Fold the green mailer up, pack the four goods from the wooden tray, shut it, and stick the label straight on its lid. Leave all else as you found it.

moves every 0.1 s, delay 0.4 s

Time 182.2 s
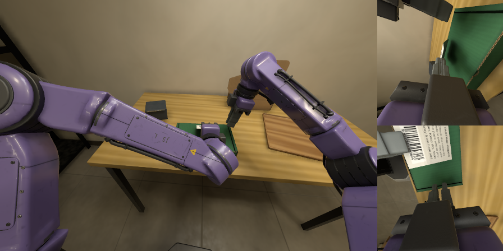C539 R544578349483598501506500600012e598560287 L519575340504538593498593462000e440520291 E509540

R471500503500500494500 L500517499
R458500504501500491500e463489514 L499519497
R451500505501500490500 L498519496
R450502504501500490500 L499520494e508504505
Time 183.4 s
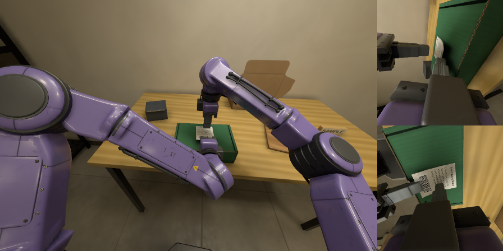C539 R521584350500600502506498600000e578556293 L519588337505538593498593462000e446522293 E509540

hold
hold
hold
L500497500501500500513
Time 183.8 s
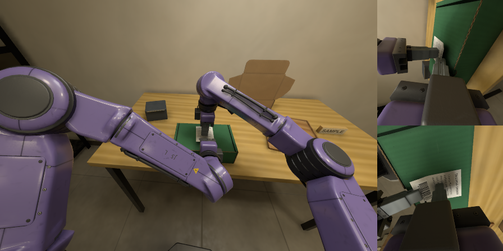C539 R520592349500600502506498600000e579562294 L519590337505538592498592462000e447522293 E509540

L500496499
L500498497
L500499494
L499497488
L496494484
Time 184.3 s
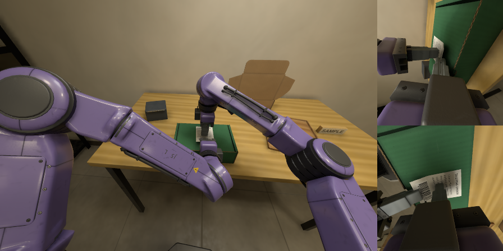C539 R520592349500600502506498600000e579562294 L519589337505538592498592462008e446522294 E509540

L485492482e487491490
L471491487497500500500e467494493
L454498502483500501500e431510504
L444504517469500502500e407527509
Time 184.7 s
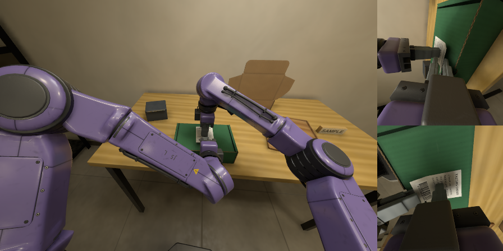C539 R520593349500600503506497600000e580562295 L519588336505538593498593462013e447522293 E509540

L451516522469500501500e418534511
L466523518478500500500e448530510
L483522510
hold
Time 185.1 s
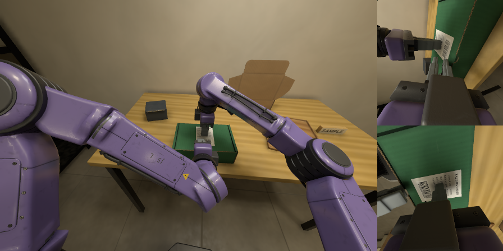C539 R520593349500600503506497600000e579562295 L512586331505541591498591459013e439520291 E509540

hold
hold
hold
R501506501499500500540
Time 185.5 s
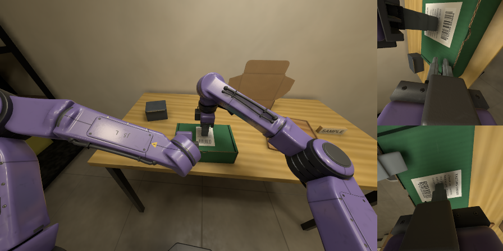C539 R520593349500600503506497600000e580563294 L500590337505563577497577437013e418529294 E509540

R501506501499500500540 L496508504
R501506500499499500540
R501506499499500500540 L498510505
R502507500499500500540
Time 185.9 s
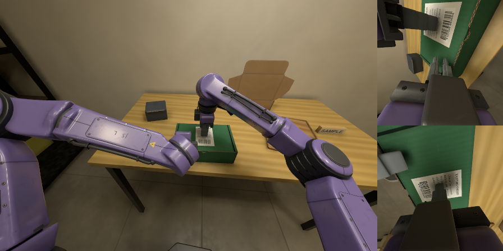C539 R520593349500600503506497600000e579563295 L500591337505564577498577436012e417529294 E509540

R502507500499500500518
R503507501
R503504501 L499505505
R500488502 L495489506
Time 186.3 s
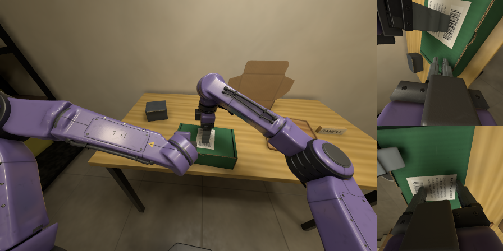C539 R521593350500600503505497600086e580563295 L499591337505564577497577436012e417529294 E509540

R498472502e491482498 L491473506
R496469502 L490470505
R496476499 L493475500
R498488498
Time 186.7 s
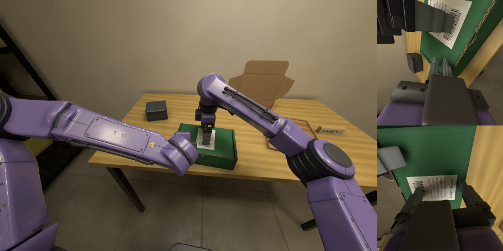C539 R521593349500600502505498600094e580562295 L499591337505564576497577436013e417529294 E509540

hold
hold
hold
hold
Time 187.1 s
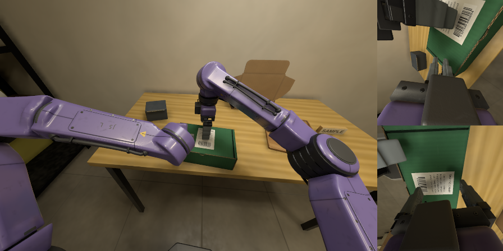C539 R520585349501600502505498600094e578558294 L497583337504564576497576436013e413528290 E509540

hold
R500501499
hold
hold
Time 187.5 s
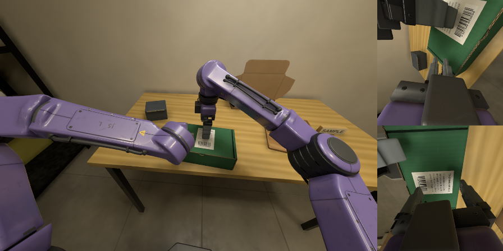C539 R520584349500600502505498600094e578557293 L497583337504564576497576436013e413528289 E509540

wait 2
R526492491500500504500 L486492503494500501540
R551484482500500507500e556500483 L472483506487500501540e468514491
R574476475499500510500e576500472 L459475509482500501526
R583474471499500511500e578501464 L455472509479501501500
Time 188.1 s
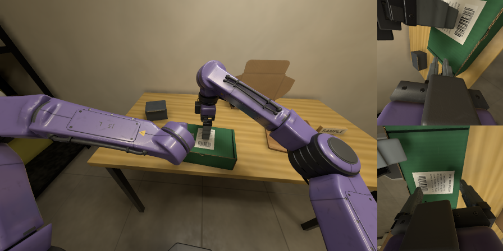C539 R520585349500600502505498600094e578557293 L497583337504564576497577436013e413528289 E509540

R586473470499500511500e573503459 L452472510478501501500
R582474471499500510500e565502455 L454473510479501501500
R561481478499500507500e544501466 L466480507484500501500
R536489486
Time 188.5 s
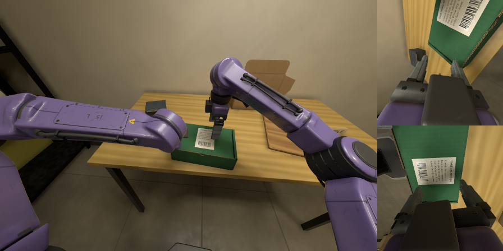C539 R531581345495600502505498600094e590557290 L490579339503571570496570429060e406530287 E509540

R515495494
hold
L498500500500500500500
hold
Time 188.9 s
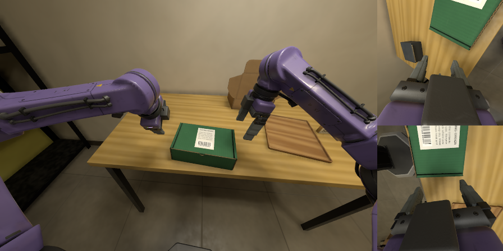C539 R555573337484599502506499600094e611558278 L477571342503585553495553415060e397535283 E509540

hold
hold
L500500500
hold
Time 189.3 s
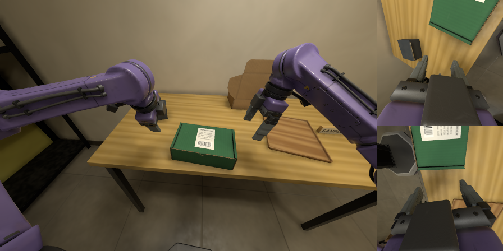C539 R559572335483598501505500600094e613557275 L475569342503587550495550413060e397535283 E509540

hold
hold
hold
hold
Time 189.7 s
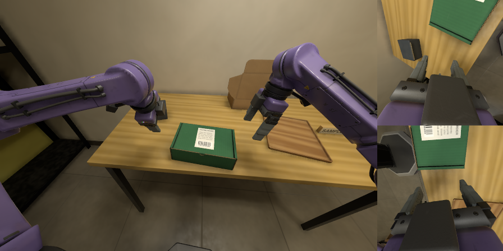C539 R559572335483599501505500600094e613557275 L474569342503587550495550414060e396535283 E509540

hold
hold
hold
hold
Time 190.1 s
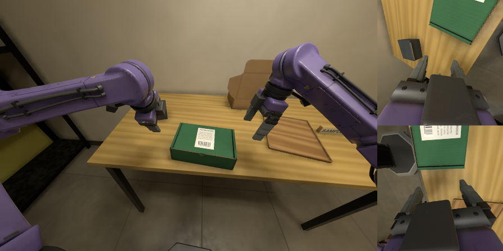C539 R559572335483599501506500600094e613557275 L474569342503587550495550414060e396535283 E509540

done
